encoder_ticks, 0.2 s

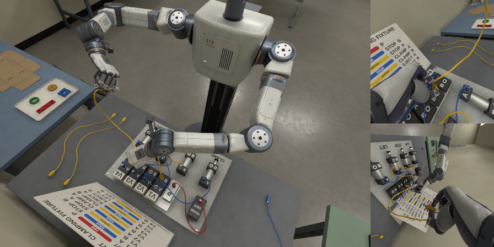R joints 55 82 -41 116 113 -51 -84, 520 -292 354, 72 8 -69, -10 99 1, 3, tips 17 33 107, 19 57 107, 7 45 63, -10 43 56, -22 42 51. L joints 66 11 -76 75 65 -51 32, 597 -122 132, -19 -28 -94, -82 57 0, 3, tips 14 -31 124, 17 -53 125, 7 -45 63, -10 -42 57, -22 -42 51. Torso joints 765. Base. Camera 814 210 897, -51 -26 -82, -50 87 3
2672,2979,1585,3369,3337,1465,1089,3,17,33,107,19,57,107,7,45,63,-10,43,56,-22,42,51,2805,2175,1184,2896,2784,1470,2413,3,14,-31,124,17,-53,125,7,-45,63,-10,-42,57,-22,-42,51,765,0,0,2048

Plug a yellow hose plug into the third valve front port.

2608,3017,1552,3377,3300,1558,1104,0,17,39,104,21,49,102,7,46,63,-10,43,56,-21,41,52,2789,2168,1182,2864,2787,1491,2385,0,19,-60,112,22,-25,110,7,-44,63,-11,-43,56,-22,-42,51,765,0,0,2048
